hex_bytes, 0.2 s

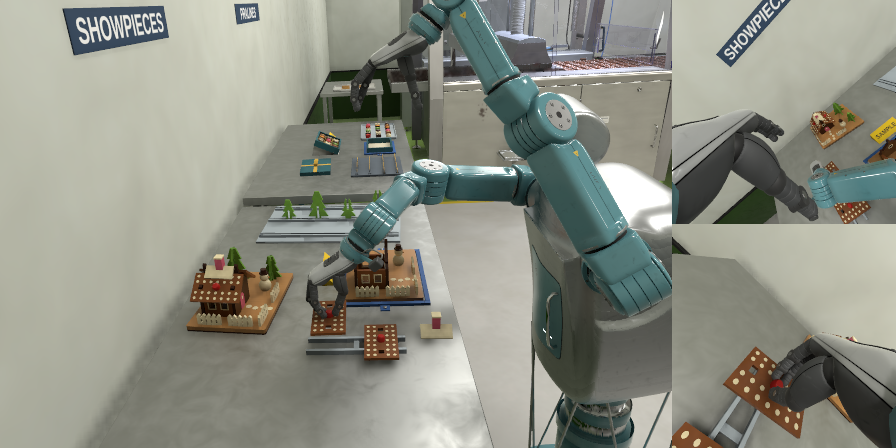R -52 613 971, -1 100 -1, -100 -1 6, 10, tips 15 33 124, 24 57 126, 7 59 125. L 89 187 1027, -6 100 0, 100 6 -5, 96, tips 15 12 123, 21 -106 124, 4 -106 125. Base. Camera 711, -2 39 92, 100 6 0

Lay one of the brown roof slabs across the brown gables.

7FE7FF657800800800FFF800800800800800800800800800800800800800800800000800800800800800800800800800800800800
